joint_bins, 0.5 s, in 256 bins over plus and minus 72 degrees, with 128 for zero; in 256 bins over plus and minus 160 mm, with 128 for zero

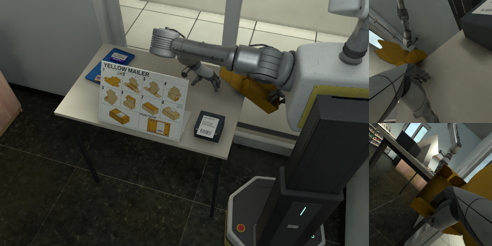R joints 33 27 -78 90 74 -14 -45, 461 79 711, 11 39 -91, 3 92 40, 4, tips 18 47 133, 26 68 134, 6 67 131, -10 65 129. L joints 37 86 -75 105 122 -36 -96, 430 462 825, 12 6 -99, 2 100 7, 104, tips 9 12 132, 25 -113 134, 7 -113 135, -12 -112 131. Torso joints 817. Base. Camera -788 406 2090, 61 8 -79, 12 -99 -1

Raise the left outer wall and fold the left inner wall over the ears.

128 128 128 128 127 128 129 0 128 128 128 128 128 128 128 128 128 128 128 128 139 120 128 122 125 121 138 250 128 126 129 128 128 128 128 130 128 128 129 128 128 128 128 128
